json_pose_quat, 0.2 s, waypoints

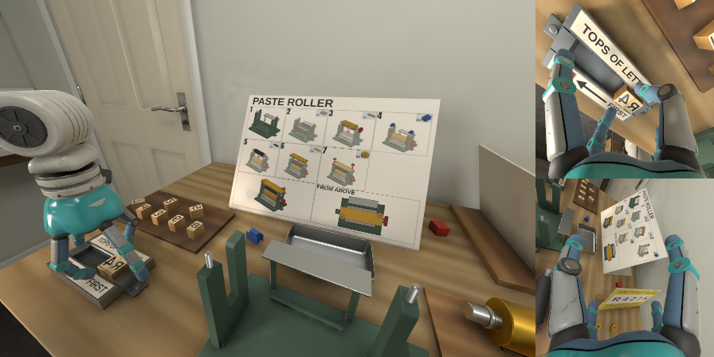R 419 -253 310, 47 75 -47, 83 -55 -5, 126, tips 0 -73 123, 72 0 123, 0 72 123, -72 0 123. L 291 355 41, -1 0 -100, 100 -6 -1, 40, tips 0 27 123, 83 0 118, 0 -27 123, -82 0 118. Camera 162 32 295, 84 31 -44, 35 -94 0
{"right": {"position": [0.419, -0.253, 0.310], "rotation": [0.260, -0.762, -0.394, -0.444], "gripper": 0.126, "thumb": [0.000, -0.073, 0.123], "index": [0.072, 0.000, 0.123], "middle": [0.000, 0.072, 0.123], "ring": [-0.072, 0.000, 0.123]}, "left": {"position": [0.291, 0.355, 0.041], "rotation": [0.004, -0.729, -0.685, 0.003], "gripper": 0.040, "thumb": [0.000, 0.027, 0.123], "index": [0.083, 0.000, 0.118], "middle": [0.000, -0.027, 0.123], "ring": [-0.082, 0.000, 0.118]}}

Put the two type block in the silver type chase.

{"left": {"position": [0.299, 0.356, 0.056], "rotation": [0.004, -0.730, -0.683, 0.004], "gripper": 0.044, "thumb": [0.000, 0.029, 0.123], "index": [0.093, 0.000, 0.111], "middle": [0.000, -0.029, 0.123], "ring": [-0.091, 0.000, 0.112]}}
